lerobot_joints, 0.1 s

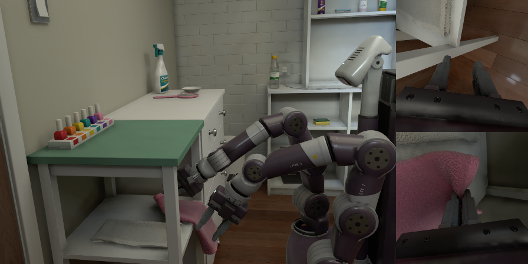R joints -21 1 15 104 -69 17 170, 554 -68 567, 81 1 -58, 58 0 81, 9. L joints -4 -19 -4 131 -3 36 96, 375 175 580, 58 -1 -81, -81 -1 -58, 42. Torso joints 81. Base. Camera 229 1044 1086, 18 -95 -25, -98 -17 -4
{"right_j1.pos": -20.7, "right_j2.pos": 1.4, "right_j3.pos": 15.5, "right_j4.pos": 103.9, "right_j5.pos": -69.0, "right_j6.pos": 17.2, "right_j7.pos": 170.4, "right_grip.pos": 10, "left_j1.pos": -4.0, "left_j2.pos": -19.0, "left_j3.pos": -4.1, "left_j4.pos": 131.2, "left_j5.pos": -3.4, "left_j6.pos": 36.4, "left_j7.pos": 96.3, "left_grip.pos": 44, "t1.pos": 81.3, "forward.pos": 0.0, "left.pos": 0.0, "turn_left.pos": 0.0}

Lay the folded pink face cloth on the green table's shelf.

{"right_j1.pos": -18.4, "right_j2.pos": 5.6, "right_j3.pos": 22.6, "right_j4.pos": 90.7, "right_j5.pos": -72.4, "right_j6.pos": 15.4, "right_j7.pos": 171.9, "right_grip.pos": 6, "left_j1.pos": -4.0, "left_j2.pos": -18.9, "left_j3.pos": -4.0, "left_j4.pos": 131.2, "left_j5.pos": -3.4, "left_j6.pos": 36.4, "left_j7.pos": 96.2, "left_grip.pos": 44, "t1.pos": 81.4, "forward.pos": 0.1, "left.pos": -0.1, "turn_left.pos": 0.0}
